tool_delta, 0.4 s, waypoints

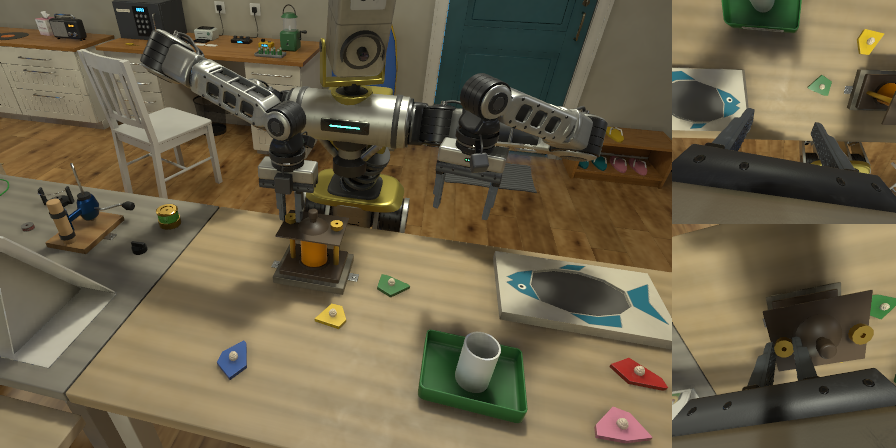R -89 509 747, 0 100 1, 98 0 -19, 24. L 242 434 671, 0 100 0, -91 0 42, 80. Base. Camera 659, 1 58 81, 100 -1 0

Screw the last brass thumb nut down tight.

R499501500500500600476 L500500500 B500500500
